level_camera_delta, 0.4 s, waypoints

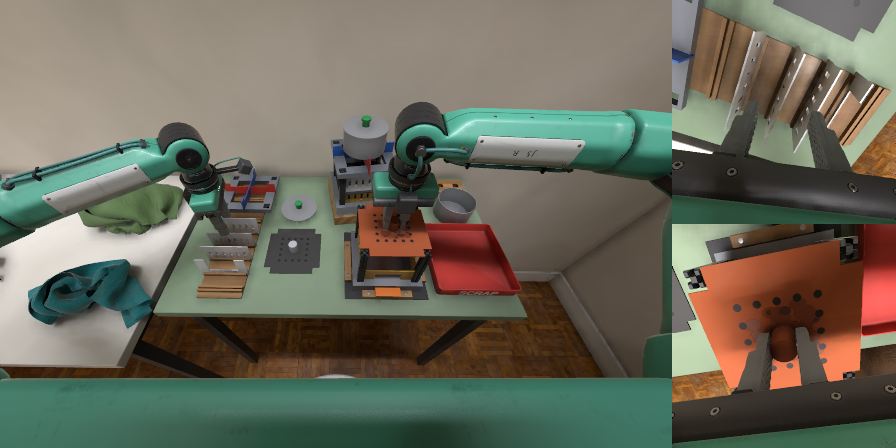R 126 405 340, 0 100 0, 100 0 -1, 23. L -275 463 391, 0 100 0, 20 0 -98, 48. Base. Head 0 50. Camera 576, 0 77 64, 100 0 0

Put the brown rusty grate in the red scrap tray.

R531423501501500501477 L559505497500442500500 B500500500
